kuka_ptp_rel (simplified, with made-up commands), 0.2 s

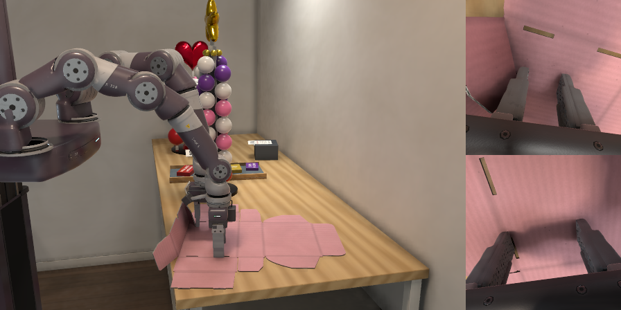R joints -14 61 36 50 0 32 15, 513 -75 15, 1 0 -100, 1 100 0, 76. L joints -16 67 9 87 2 18 -72, 462 70 25, -1 -1 -100, 100 8 -2, 36. Torso joints 785. Base. Camera 584 -1220 572, -3 97 -25, 100 2 -1

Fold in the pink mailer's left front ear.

R: PTP_REL {A1 -0.01, A2 -0.07, A3 0.05, A4 0.06, A5 -0.01, A6 -0.06, A7 0.03}
R: GRIP(76.0)
L: PTP_REL {A1 2.26, A2 4.53, A3 -3.56, A4 -8.48, A5 2.31, A6 7.98, A7 10.58}
